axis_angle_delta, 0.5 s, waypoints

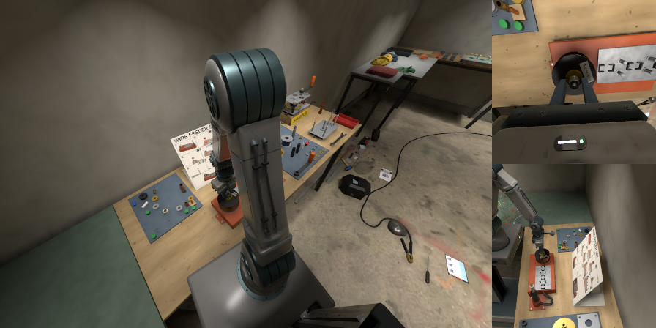R 373 -39 140, 0 0 -100, 20 -98 0, 30. Base. Camera -9 107 765, 57 -36 -73, -54 -84 0

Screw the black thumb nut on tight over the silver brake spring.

position: 5.8 7.0 3.0; rotation: -0.01 -0.01 1.00 4.0
base: 0.0 0.0 0.0
